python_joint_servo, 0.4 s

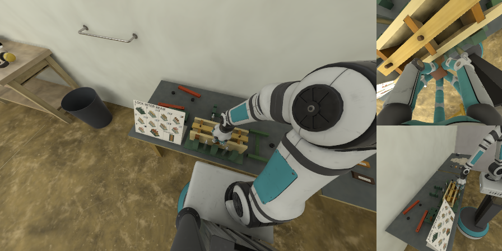R joints -21 11 143 -5 22 -153, 377 117 227, 8 0 -100, -100 2 -8, 18, tips 0 -17 145, 20 -6 146, 9 14 145, -9 14 146, -19 -6 146. Torso joints 820. Base. Camera 5 207 949, 48 14 -86, 29 -96 0
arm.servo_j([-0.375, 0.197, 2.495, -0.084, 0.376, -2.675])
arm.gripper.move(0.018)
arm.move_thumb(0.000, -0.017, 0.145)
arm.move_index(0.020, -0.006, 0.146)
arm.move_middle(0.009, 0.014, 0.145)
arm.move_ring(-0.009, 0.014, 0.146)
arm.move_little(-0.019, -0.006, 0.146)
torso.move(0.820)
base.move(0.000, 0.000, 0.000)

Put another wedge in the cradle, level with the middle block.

arm.servo_j([-0.397, 0.220, 2.534, -0.204, 0.273, -2.522])
arm.gripper.move(0.003)
arm.move_thumb(0.000, 0.004, 0.131)
arm.move_index(-0.012, 0.003, 0.123)
arm.move_middle(0.003, -0.009, 0.131)
arm.move_ring(-0.001, -0.012, 0.129)
arm.move_little(0.012, 0.002, 0.124)
